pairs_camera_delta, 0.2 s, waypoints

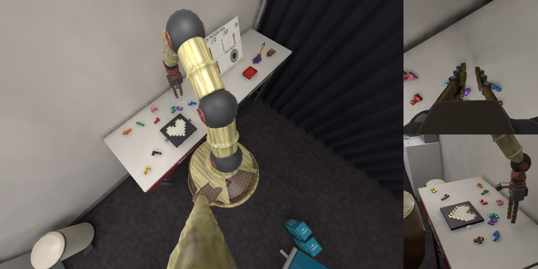R -174 -306 1015, 0 37 93, 93 -35 13, 24. Camera 889, 0 -37 -93

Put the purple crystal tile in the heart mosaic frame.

position x=+0 y=+9 z=-3 rotation rx=-0.1 ry=-0.3 rz=+0.6
